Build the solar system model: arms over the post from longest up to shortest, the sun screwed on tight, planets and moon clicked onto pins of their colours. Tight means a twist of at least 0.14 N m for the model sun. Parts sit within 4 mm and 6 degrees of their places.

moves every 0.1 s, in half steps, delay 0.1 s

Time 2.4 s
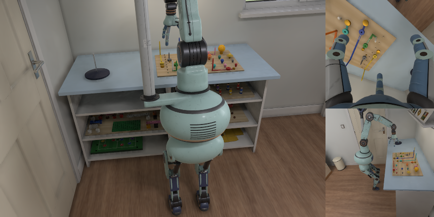C533 R511628650500600500401500487142t500418647i571541647m429541647e524523575

hold
R500492500
R500476503e500478500
R500462503e499458504
R499458504e498446506
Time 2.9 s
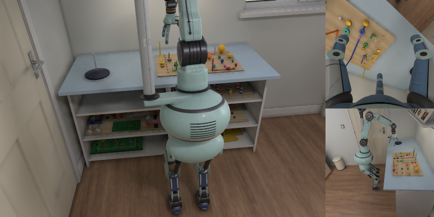C533 R511624650500600500401500487142t500418647i571541647m429541647e524522575

R499472502500500500500e498456506
R500486497500500500500e499474504
R500500493
hold
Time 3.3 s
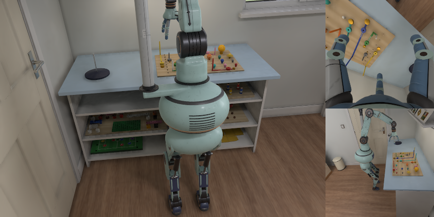C533 R511619651500600500401500487142t500418647i571541647m429541647e524512576

hold
hold
R502502501t500501500i499500500m501500500
R506512502t500512500i490494500m510494500
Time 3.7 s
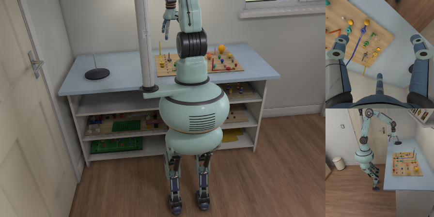C533 R511619650500600500401500487142t500418647i571541647m429541647e524512576

R512524501500498500500
R516530502500496500500t500510499i491495499m509495499
R517534500500496500500t500507499i491495499m509495499
R519536501500496500500t500506500i490495500m510495500
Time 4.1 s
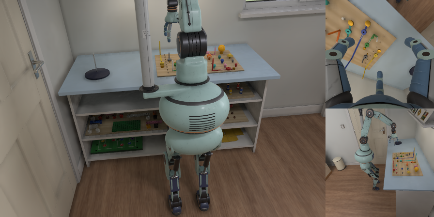C533 R514625650500600500401500485121t500431647i559534647m441534647e524513578

R519536501500496500500t500505500i490494500m510494500
R517534500500494500500t500506500i489494500m511494500
R517534500500494500500t500507500i490494500m510494500
R517536500500494500500t500508500i490494500m510494500
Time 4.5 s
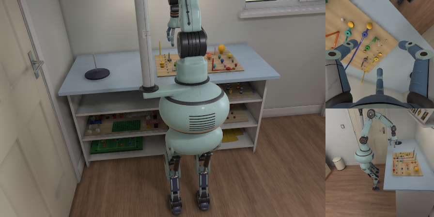C533 R518633650500600500402500481097t500439646i547527647m453527647e525515582

R517536500500494500500t500508500i490494500m510494500
R519536501501494498500t500509500i490494500m510494500
R519534501501494498500t500509500i490494500m510494500
R517534500500494500500t500511500i490494500m510494500
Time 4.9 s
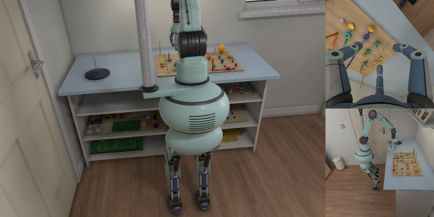C533 R522640651500600500403500477072t500449647i535520647m465520647e526518586

R517534500500494500500t500512500i491495500m509495500
R517536500500494500500t500512500i496497500m504497500
R518536503500494500500t500512500i497498500m503498500
R519536501500494500500t500503499i495497498m505497498
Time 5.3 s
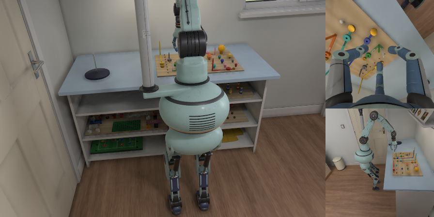C533 R525648651500600500404500472049t500464647i526515647m474515647e527521591

R517534500500494500500t500513495i480488491m520488491
R517536500500496500500t500504499i496498499m504498499
R517536500501496498500t500515496i486492494m514492494
R517536500501496498500t500498503i510506505m490506505
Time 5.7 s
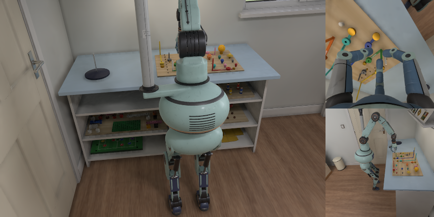C533 R529656651500600499405500469025t500474644i515509643m485509643e528525596

R517534500500496500500i510506504
R517536500500496500500t500493503
R516536502500496500500m495503501
R512534501
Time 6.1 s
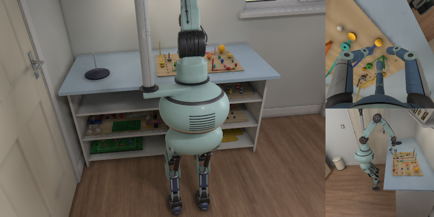C533 R533664651500600499406500465039t500472646i524514647m477513647e530529601

R507530500
R503518500
R500506500
hold
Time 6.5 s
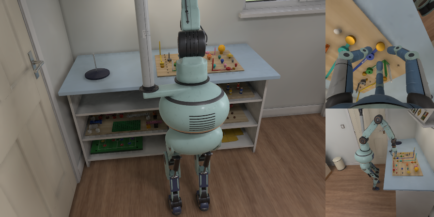C533 R534669651500600499406500465041t500471647i525514647m476514647e531533605

hold
R498514499
R497530500
R496544502
R497550500
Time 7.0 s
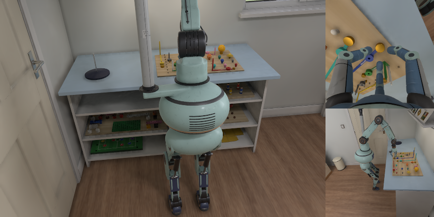C533 R534672651500600499406500465041t500471647i525514647m476514647e531535607

R500542500
R500526500
R500512500
hold
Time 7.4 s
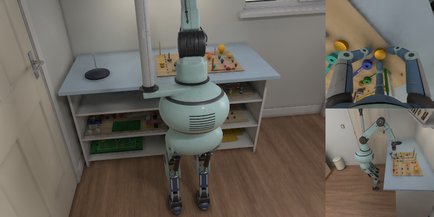C533 R534681651500600499406500465041t500471647i525514647m476514647e531541612

hold
Rt500505500i495497500m504498500
hold
Rt500505500m504498500
Rt500505500i495497500m504498500
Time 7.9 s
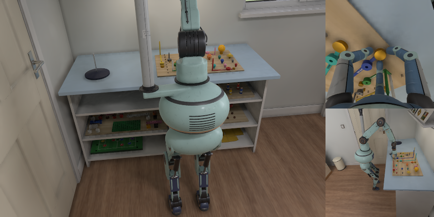C533 R534681651500600499406500465034t500475647i522512647m478513647e531541612

Rt500505500i495497500m504498500
Rt500505500i495497500m504498500
Rt500501499i498499499m501499499
Rt500512494i484491491m515491492
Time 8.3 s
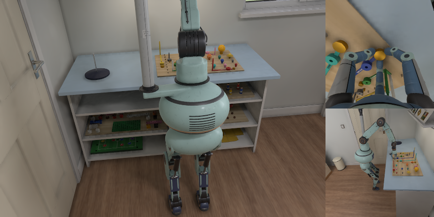C533 R534681651500600499406500465026t500479647i518510647m481511647e531541612

R500502500t500523487i471483479m529483480
Rt500530481i463479469m536479470
Rt500525486i470482477m530483478
Rt500521489i474485482m526485483
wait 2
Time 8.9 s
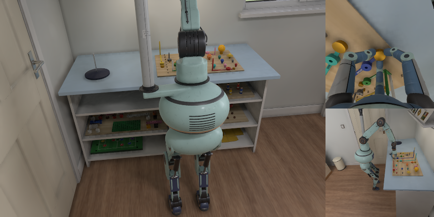C533 R534682651500600499406500465023t500481645i516509646m483510646e531541612

R500484500
R500468500
R500452500502502501500
R500440500500508500500t500522488i472484481m528484481
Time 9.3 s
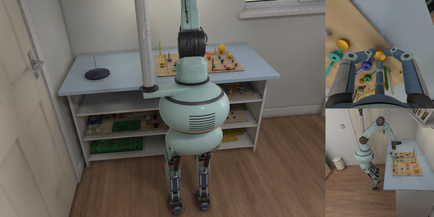C533 R534677651500600500406500465023t500481646i516509646m482510646e531539610

R500428500500520500500t500525486i469482477m531483477
R500420500500530500500t500527484i466481474m534481474
R500424500500534500500t500529483i465480472m535480472
R500428500500536500500
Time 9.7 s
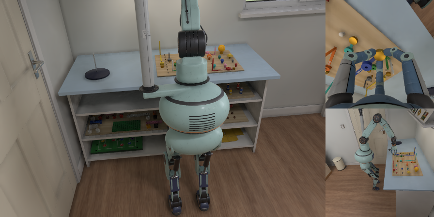C533 R534661651500600500402500481022t500481645i516509646m483510646e531529601

R500432500500536500500
R500432500500536500500
R500428500500536500500
R500428500499532502500
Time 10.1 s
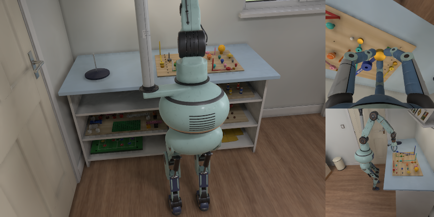C533 R534646651500600500400500509022t500482645i516509646m483510646e530521592

R500438500499524502500
R499456502500514500500
R500476500498506499500
hold
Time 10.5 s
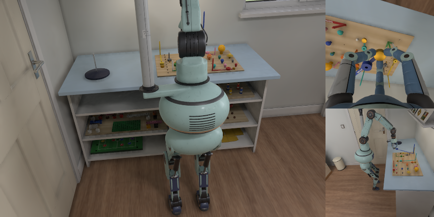C533 R534634651500600500403500524022t500482645i516509646m483510646e530516584

R500500500500500500500
hold
B501500500
B509501500
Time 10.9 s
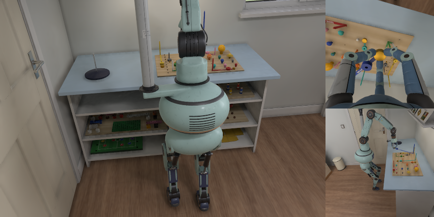C533 R534634651500600500403500524022t500482645i516509646m483510646e530516584

B523502500
B538503500
B549504500
B554504500
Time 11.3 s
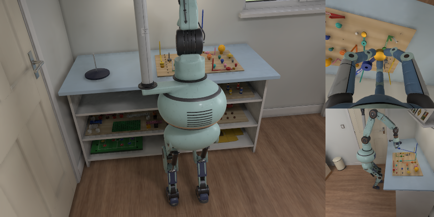C533 R530634665500600500403500524022t500482645i516509646m483510646e527516598

B553504500
B545503500
B532502500
B516501500
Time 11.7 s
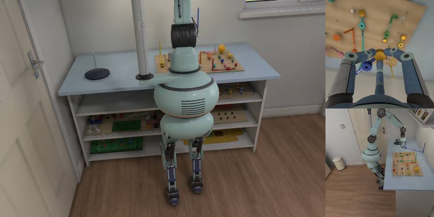C533 R526634684500600499403500524022t500482645i516509646m483510646e523516614

hold
hold
hold
hold
